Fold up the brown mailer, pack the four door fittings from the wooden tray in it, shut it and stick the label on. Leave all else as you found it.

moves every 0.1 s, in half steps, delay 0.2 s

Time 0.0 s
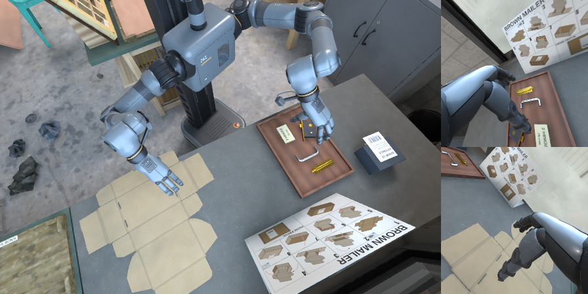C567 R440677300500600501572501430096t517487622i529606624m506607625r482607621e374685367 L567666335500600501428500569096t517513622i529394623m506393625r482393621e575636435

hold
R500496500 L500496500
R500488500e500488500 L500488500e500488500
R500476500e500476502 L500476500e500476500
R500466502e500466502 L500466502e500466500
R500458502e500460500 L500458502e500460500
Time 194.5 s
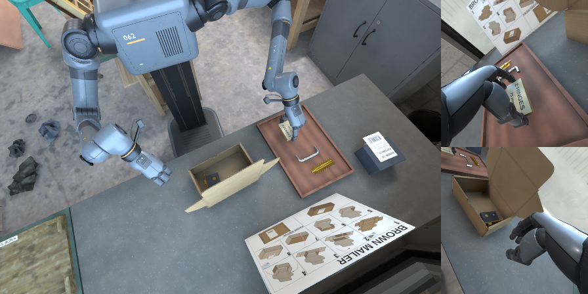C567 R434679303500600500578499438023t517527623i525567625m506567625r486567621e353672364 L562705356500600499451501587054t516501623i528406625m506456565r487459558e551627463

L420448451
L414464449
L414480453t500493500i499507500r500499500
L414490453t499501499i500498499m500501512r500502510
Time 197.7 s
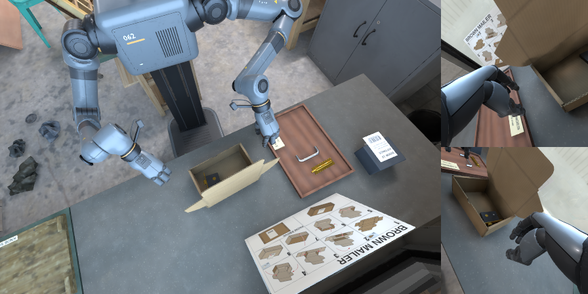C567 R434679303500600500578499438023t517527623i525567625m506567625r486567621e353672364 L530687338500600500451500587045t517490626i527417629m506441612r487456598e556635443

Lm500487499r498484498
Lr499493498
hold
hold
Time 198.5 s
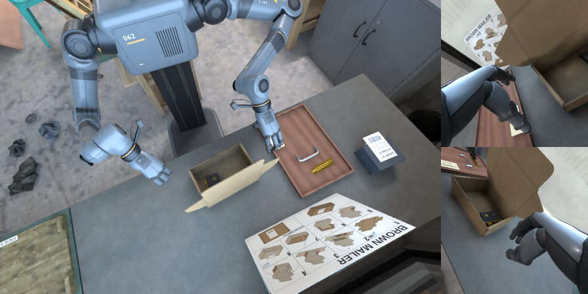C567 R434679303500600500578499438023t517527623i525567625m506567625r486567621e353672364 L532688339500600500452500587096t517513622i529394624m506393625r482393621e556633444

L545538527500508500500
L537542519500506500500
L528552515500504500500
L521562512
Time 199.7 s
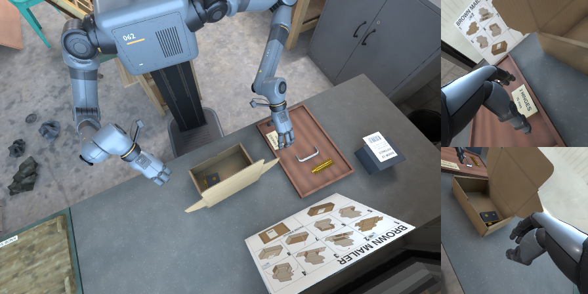C567 R434679303500600500578499438023t517527623i525567625m506567625r486567621e353672364 L548706349500600500460500591096t517513622i529394624m506393625r482393621e553630457

L503550493
L500530498
L498514502
hold
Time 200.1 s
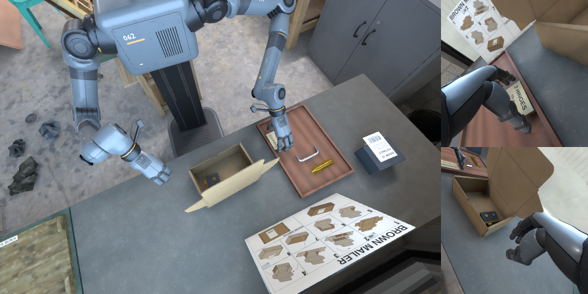C567 R434679303500600500578499438023t517527623i525567625m506567625r486567621e353672364 L548715348500600500460500591096t517513622i529394624m506393625r482393621e551636455

hold
Lt500498501i500503501m500504500r500503500
Lt500496501i500505501m500506500r500505500
Lr500505500
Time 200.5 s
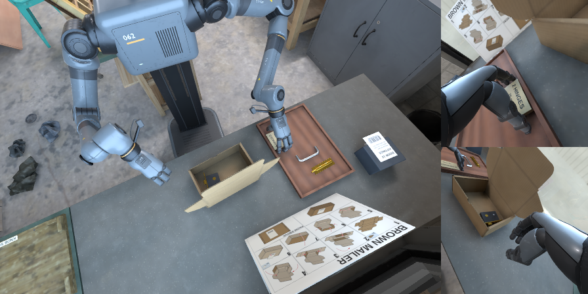C567 R434679303500600499578499438023t517527623i525567625m506567625r486567621e353672364 L548716348500600499460501591096t517513622i529394624m506392624r482393621e551638455

Lt500493501i499506500m500507500r500505500
Li500505500m500507501r500505500
Li500505500m500507501r500505500
Li500499500m500507501r500505500
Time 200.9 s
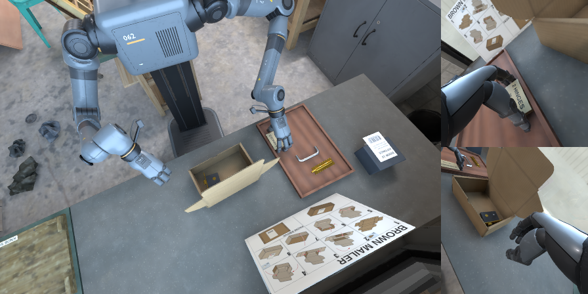C567 R434679303500600500578499438023t517527623i525567625m506567625r486567621e353672364 L548716348500600499460501591094t517509623i528400625m506397624r482398621e551638455

L500502500t500503500r500505500
Lm500506500r500505500
Lm500506500r500505500
Lr501505500
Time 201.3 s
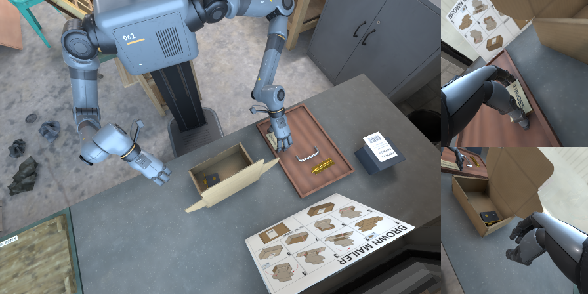C567 R434679303500600500578499438023t517527623i525567625m506567625r486567621e353672364 L548716348500600499460501591088t517506623i528402625m506402624r483405621e551638455

Lm500506501r500505500
Lm500506501r500505500
Lr500505500
Lm500505500r500505500
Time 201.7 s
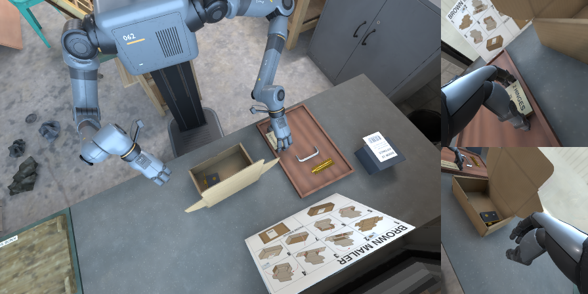C567 R434679303500600500578499438023t517527623i525567625m506567625r486567621e353672364 L548716348500600499460501591090t517509623i528401625m506405624r484411621e551638455

Lm500505500r500505500
Lm500505500r500505500
Lm500505500r500505500
Lm500505500r500505500
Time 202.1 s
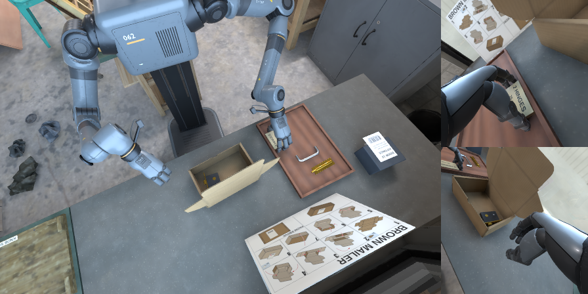C567 R434679303500600500578499438023t517527623i525567625m506567625r486567621e353672364 L548716348500600499460501591089t517509623i528401625m506407624r484417621e551638455

Lt500493501i500503500m500501500r499491500
Lt500489502i500505501m500502500
Lt500486503i500506501m500503500
Lt500490502m500504500
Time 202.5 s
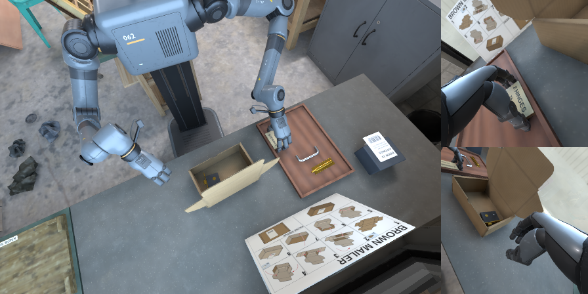C567 R434679303500600500578499438023t517527623i525567625m506567625r486567621e353672364 L548716348500600499460501591087t517509623i528402625m506409624r484421621e551638455

Lt500490501i500504500m500507500r500500501
Lr500501500
Lm500506500
Lm500505501
L500500500
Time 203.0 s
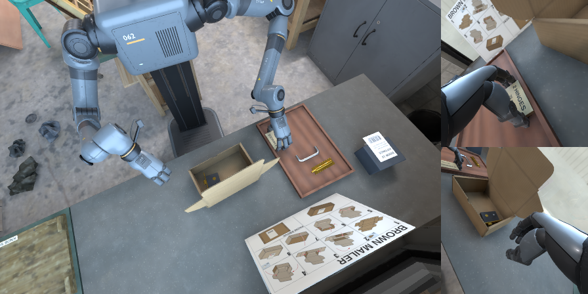C567 R434679303500600500578499438023t517527623i525567625m506567625r486567621e353672364 L548716348500600499459501591081t517504624i528407625m506408624r484412621e551638455

L500492500
L502478500t499491502i500503501m500507500
L502452498
L498430498
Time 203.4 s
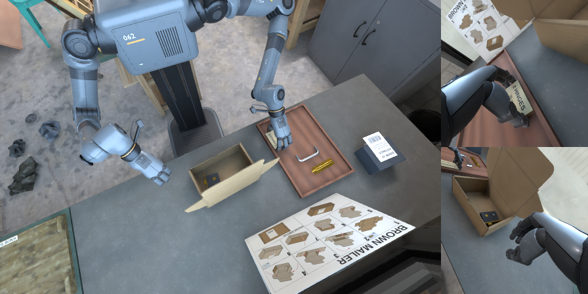C567 R434679303500600500578499438023t517527623i525567625m506567625r486567621e353672364 L548715348500600500459500591081t517504624i528406625m506407625r484412621e551637455

L491420498
L482420492
L465428481e514458481
L451438472
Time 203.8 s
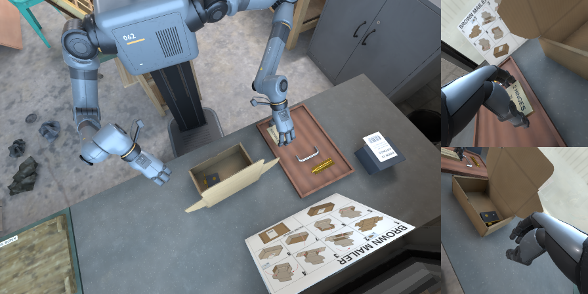C567 R434679303500600500578499438023t517527623i525567625m506567625r486567621e353672364 L547700348500600500459500591081t516504624i528407626m506407625r484412621e554627456

L442456467
L438474468
L433484465t501491501
L429490462
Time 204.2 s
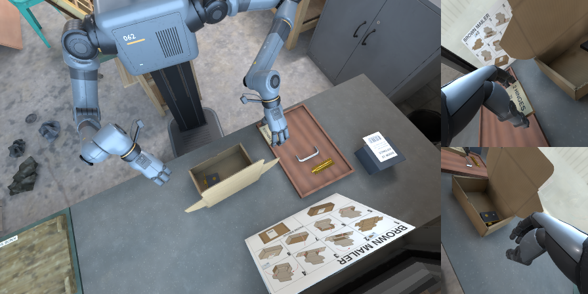C567 R434679303500600500578499438023t517527623i525567625m506567625r486567621e353672364 L536688342500600500459500591081t516504624i528407626m506407625r484412621e556624450

L424494459
L423498457
L425502455
L427504452
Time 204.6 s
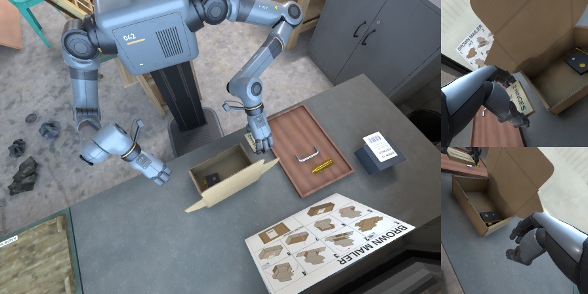C567 R434679303500600499578499438023t517527623i525567625m506567625r486567621e353672364 L520687333500600500459500591081t517504624i528407626m506407625r484412621e555638437

L430506451
L441510453
L454520455
L467534458e474520454
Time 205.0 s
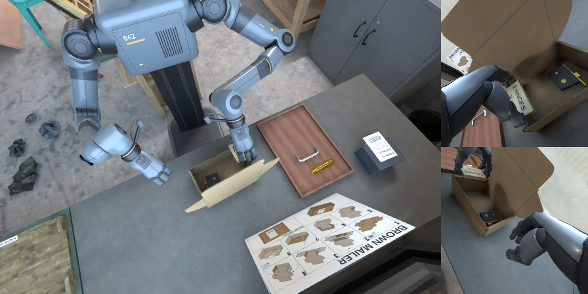C567 R434679303500600500578499438023t517527623i525567625m506567625r486567621e353672364 L505688322500600500459500591081t517504624i528407626m506407625r484412621e549650420

L482556463e478518472
L492574473e479520488
L497582486e482522502
L500582498e484522510
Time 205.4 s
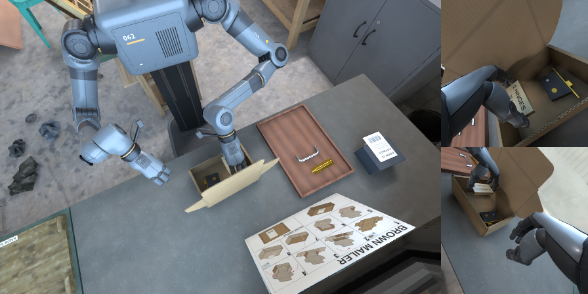C567 R434679303500600500578499438023t517527623i525567625m506567625r486567621e353672364 L498698313500600500459500591081t517504624i528407626m506407625r484412621e543656409

L500566502
L502546502
L500530502
L500518502
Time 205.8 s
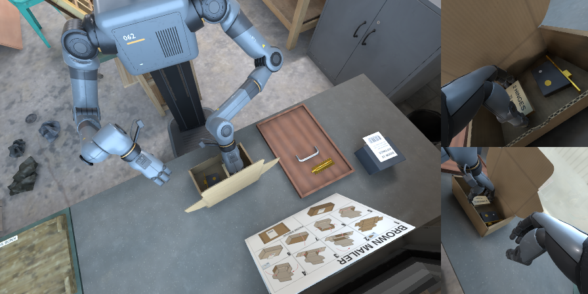C567 R434679303500600500578499438023t517527623i525567625m506567625r486567621e353672364 L498714312500600500459500591081t517504624i528407626m506407625r484412621e539660410

L500508500
hold
hold
hold
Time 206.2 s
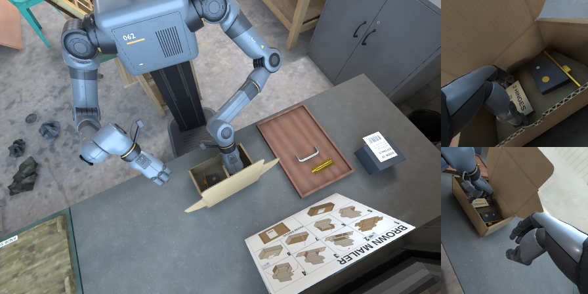C567 R434679303500600500578499438023t517527623i525567625m506567625r486567621e353672364 L498717312500600499459501591081t517504624i528407626m506408625r484412621e538662411

L500500502
Lt500493501m500504500
Lt500498500i500501500m500502500
Lt500501500i500499500m500499500
Lt500501500i500498500m500499500r500498500
Lt500502500i500498500m500498500r500497500
Lt500502500i500497500m500497500r500496500
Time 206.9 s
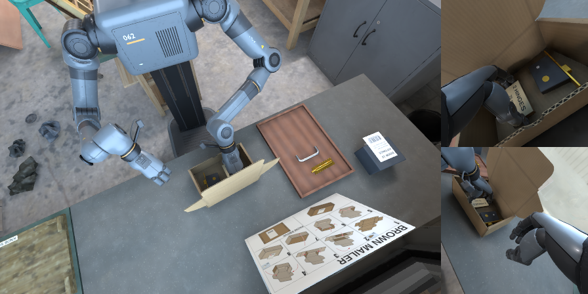C567 R434679303500600500578499438023t517527623i525567625m506567625r486567621e353672364 L498717313500600500459501591084t517506623i528406626m506407624r484412621e538662411

Lt500504499i500497500m500493500r499494500
Lt500502500i500496500m500490500r499490500
Lt501500500i500496500m500490500r499489500
Lm500492500r499493500
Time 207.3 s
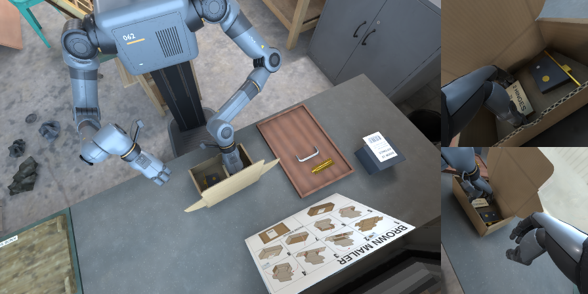C567 R434679303500600500578499438023t517527623i525567625m506567625r486567621e353672364 L498717313500600500459500591091t517509623i528402626m506402624r483407621e538662411

Lt500499500i500499499m500498500
Lm500502500
Li500497499m500504500
hold
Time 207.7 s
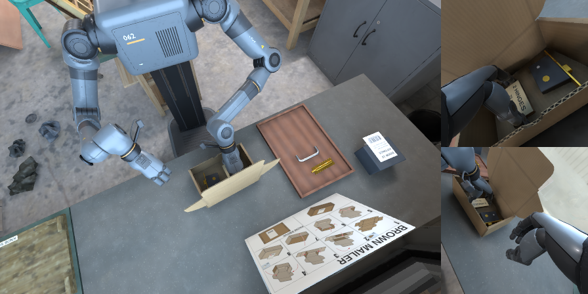C567 R434679303500600500578499438023t517527623i525567625m506567625r486567621e353672364 L498717313500600500459500591095t517509623i528401626m506394625r482398621e538662411

hold
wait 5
L500454500
L500408500e520474488
L497390505e523468483
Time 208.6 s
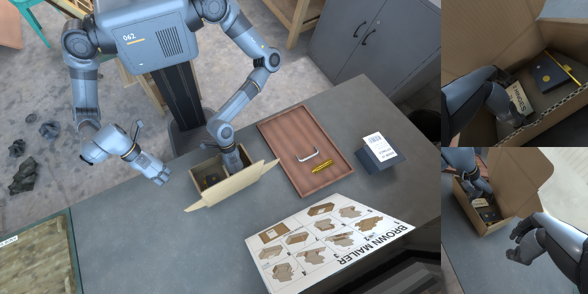C567 R434679303500600500578499438023t517527623i525567625m506567625r486567621e353672364 L498717313500600500459500591094t517509623i528400625m506397625r482398621e538662411

L498392511e520470488
L515410532
L536436554
L562464562502498500500
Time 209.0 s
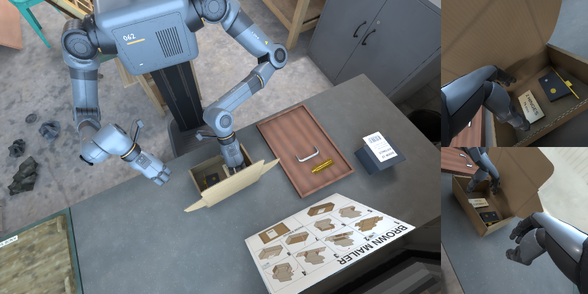C567 R434679303500600500578499438023t517527623i525567625m506567625r486567621e353672364 L498696314500600499459501591094t517509623i528400625m506397625r482398621e543656409

L582480560
L594490556e541436596
L599496553500498500500e532424595
L598498549e521420590
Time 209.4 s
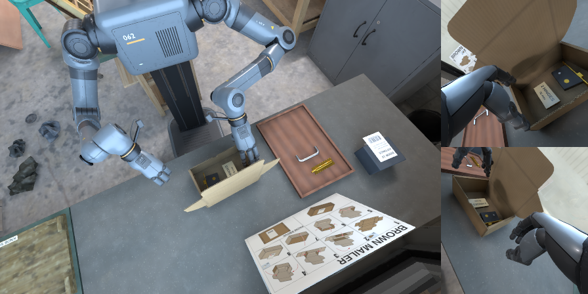C567 R434679303500600500578499438023t517527623i525567625m506567625r486567621e353672365 L510686326500600500459500591094t517509623i528400625m506397625r482398621e551648424

L594498548e513416579
L590498538500498500500
L587500523
L593502497
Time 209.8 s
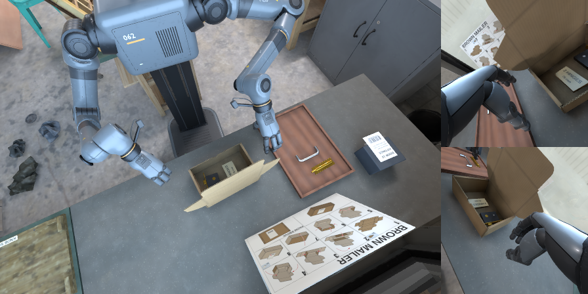C567 R434679303500600500578499438023t517527623i525567625m506567625r486567621e353672364 L532685337500600500458500591094t517509623i528400625m506397625r482398621e557630444

L601504475502498498500
L607506455
L610510442500498500500
L609512436
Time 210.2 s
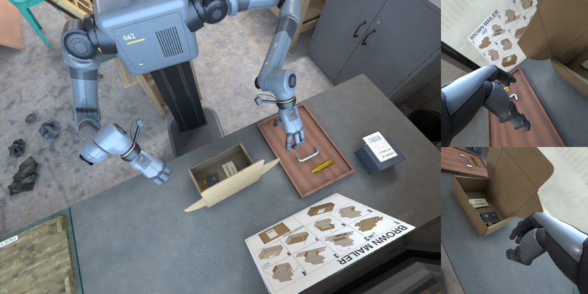C567 R434679303500600499578499438023t517527623i525567625m506567625r486567621e353672364 L552685337500600500457500590094t517509623i528400625m506397625r482398621e557621448

L604514439500498500500
L594516450
L584522462500498498500
L571546479
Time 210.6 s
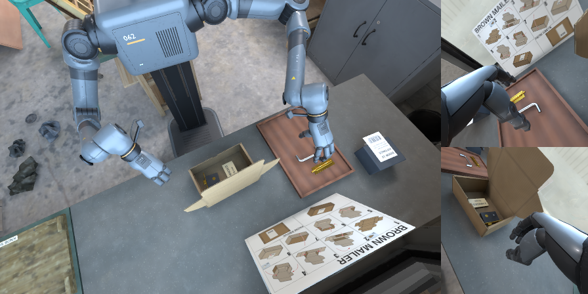C567 R434679303500600499578499438023t517527623i525567625m506567625r486567621e353672364 L577688324499600501456499590094t517509623i528399625m506397625r482398621e558628436

L556566494
L531550500
L508518500
L498502500
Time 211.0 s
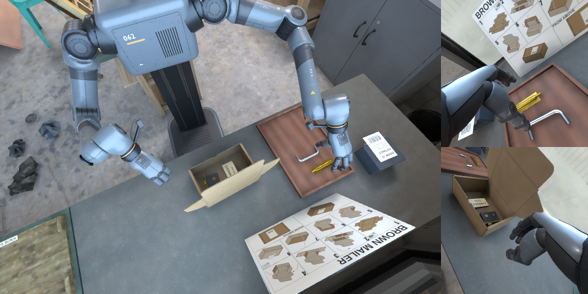C567 R434679303500600499578499438023t517527623i525567625m506567625r486567621e353672364 L593697319499600500455499589094t517509623i528399625m506397625r482398621e557635426

hold
hold
hold
Lm500501500
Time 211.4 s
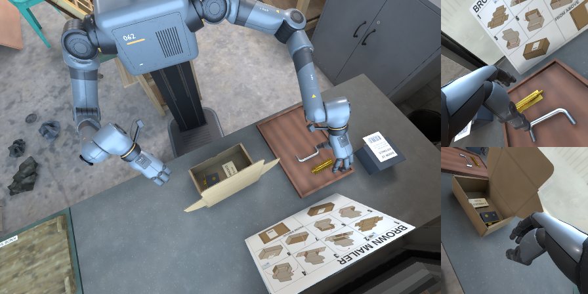C567 R434679303500600500578499438023t517527623i525567625m506567625r486567621e353672364 L594699319500600500455500589094t517509623i528399625m506397625r482398621e556637425

Lt500501500i500497499m500514499r501508501
Lt500502500i500496499m500539487r503535495
Lt500503499m500553465r504555473
Lt500503499i500496499m500543454r504551449
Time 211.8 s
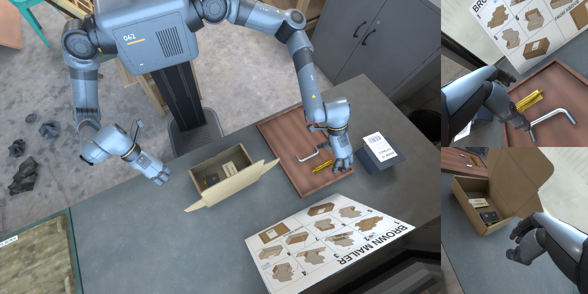C567 R434679303500600500578499438023t517527623i525567625m506567625r486567621e353672364 L595699319500600500455500589093t517509623i529399625m506401624r483399621e556637425

Lm500521464
Lr500508474
Lm500501494
Lr500500495
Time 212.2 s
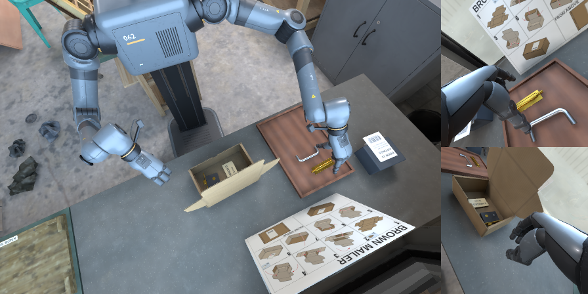C567 R434679303500600500578499438023t517527623i525567625m506567625r486567621e353672364 L594699319500600500455500589071t516512622i529395624m506455581r487459577e556637425

hold
hold
hold
hold
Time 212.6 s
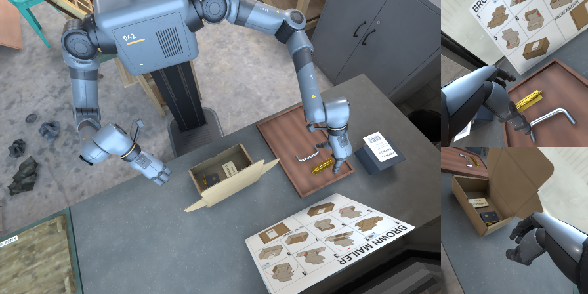C567 R434679303500600500578499438023t517527623i525567625m506567625r486567621e353672364 L594699319500600500455500589071t516513622i529396624m506456575r487460568e556637425

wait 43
L500504500t501492502i500503501
L502508500t500486502i499508501
L502510500t500484499i499512501
L502510500t500487495i499511500
L502510498t500489489
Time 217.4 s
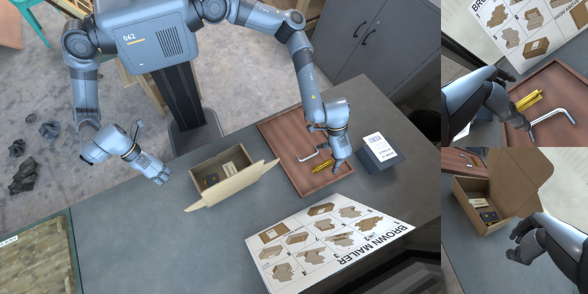C567 R434679303500600500578499438023t517527623i525567625m506567625r486567621e353672364 L595700319500600500455500589062t517506623i528399625m506456575r487460567e556637425

L500508498t501488486i500505493
L500508500t500489489i499509487
L502510500t500489493i499511484
L502510500t500491498i500510489
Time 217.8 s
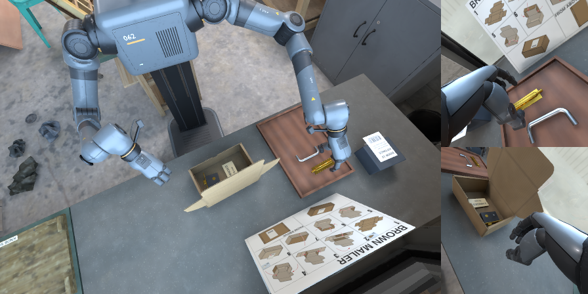C567 R434679303500600500578499438023t517527623i525567625m506567625r486567621e353672364 L595702319500600500455500589039t517489614i527412625m506456575r487460567e556638424

L502508500t500494499i499510495
L500510498t500500499i500499500
L500510498t500497499i500501499m500500499r500500498
L502510500t500499500i500504500m500500501r500500499
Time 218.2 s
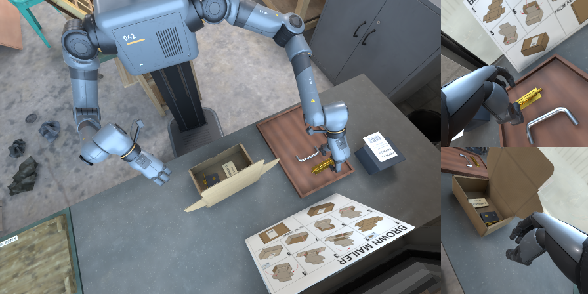C567 R434679303500600500578499438023t517527623i525567625m506567625r486567621e353672364 L595704319500600500455500589020t517477608i526426609m506456575r487460567e555639424

L502510500i500505500m500500501
L502510500i500505500m500500501r500500501
L502508500i500501499m500500499
L502508500i500501500m500500499
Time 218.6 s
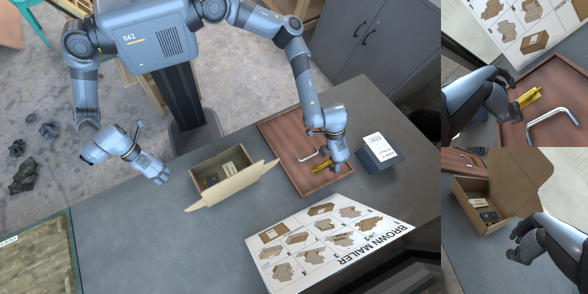C567 R434679303500600500578499438023t517527623i525567625m506567625r486567621e353672364 L596707318500600500455500589017t517476607i526429609m506456575r487460566e555640423

L500510498t500501500i500502500
L500510498t500498499i500504499m500500498r500500498
L502510500t500500501i500501500m500500501r500499500
L502510500t500500501i500499500m500500501r500500501
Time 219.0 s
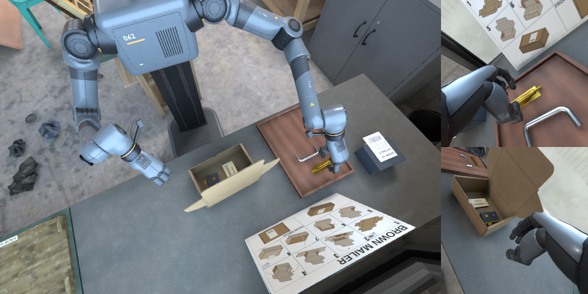C567 R434679303500600500578499438023t517527623i525567625m506567625r486567621e353672364 L596709318500600500455500589016t517476607i526431609m506456575r487460567e554642422

L502510500t500501501m500500501r500500501
L502508500
L500508498
L500510498
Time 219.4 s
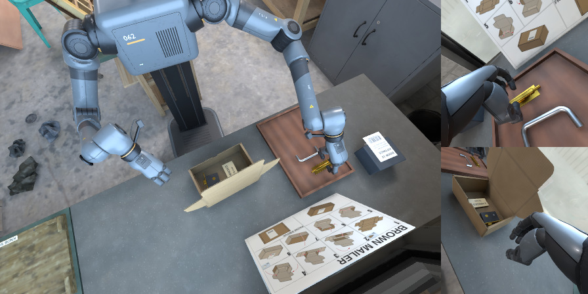C567 R434679303500600500578499438023t517527623i525567625m506567625r486567621e353672364 L596711318500600500455500589016t517476608i526432609m506456575r487460567e554643421

L502510500
L502510500
L500508500
L500504500
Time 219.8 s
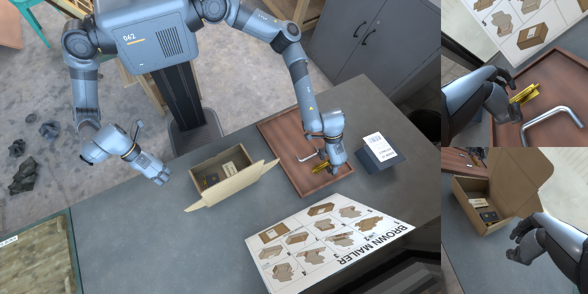C567 R434679303500600500578499438023t517527623i525567625m506567625r486567621e353672364 L597713317500600500455500589016t517476608i526432609m506456575r487460567e553644420

L500502500
hold
hold
L502510500
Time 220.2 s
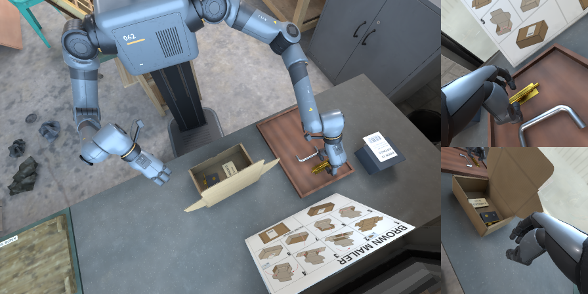C567 R434679303500600500578499438023t517527623i525567625m506567625r486567621e353672364 L597715317500600500455500589016t517476608i526432609m506456575r487460567e553644419

L502520500
L500526498
L502524498
hold
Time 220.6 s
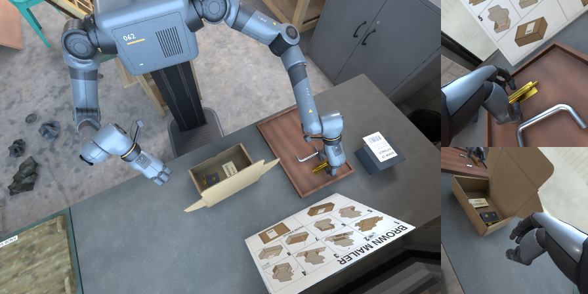C567 R434679303500600500578499438023t517527623i525567625m506567625r486567621e353672364 L597717317500600500455500589016t517476608i526432609m506456575r487460567e552645419

L500504500
Li500499501
hold
hold
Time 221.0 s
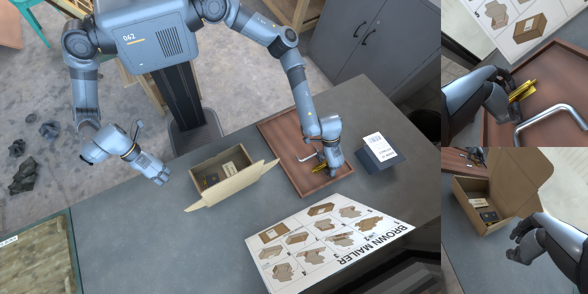C567 R434679303500600500578499438023t517527623i525567625m506567625r486567621e353672364 L597720317500600500455500589016t517476608i526432608m506456575r487460567e551647417

L500506502
L500510502i500499502
Li500498502
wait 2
Lt500494499i500504501
hold
Lt500499500
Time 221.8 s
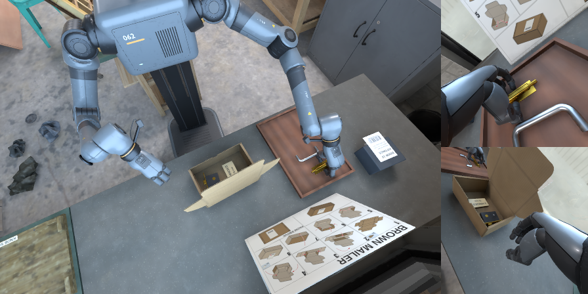C567 R434679303500600499578499438023t517527623i525567625m506567625r486567621e353672364 L597720317500600499455501589016t517476608i526432608m506456575r487460567e551647417

Li500504501
hold
Li499504501
Li500504501
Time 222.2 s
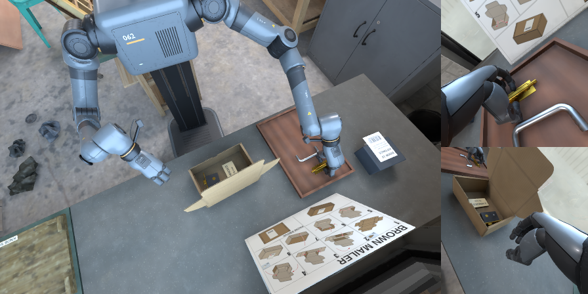C567 R434679303500600499578499438023t517527623i525567625m506567625r486567621e353672364 L597720317500600499455501589013t517476608i526436608m506456575r487460567e551647417

Li500504501
Lt500498499i500500501
Lt500495498i500501499m500500499r500500499
Lt501493497i500503498m500500497r500500497
Lt501493497i500505498
